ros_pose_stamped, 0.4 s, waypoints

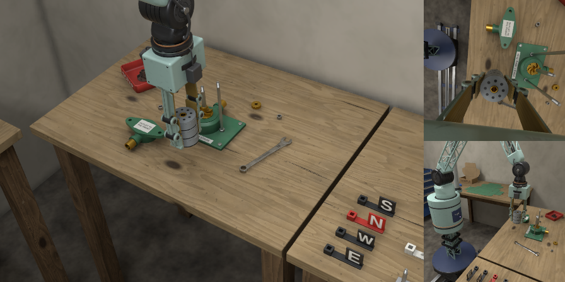R 727 -34 105, 0 0 -100, 100 0 0, 58. Camera -50 -753 997, 58 48 -66, 58 -81 -8
pose: {position: {x: 0.7275, y: -0.0339, z: 0.1053}, orientation: {x: 0.707, y: 0.708, z: 0.000, w: 0.002}}
gripper: {position: 0.0583}

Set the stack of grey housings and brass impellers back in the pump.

pose: {position: {x: 0.8099, y: -0.0060, z: 0.1776}, orientation: {x: 0.707, y: 0.708, z: -0.001, w: 0.001}}
gripper: {position: 0.0463}
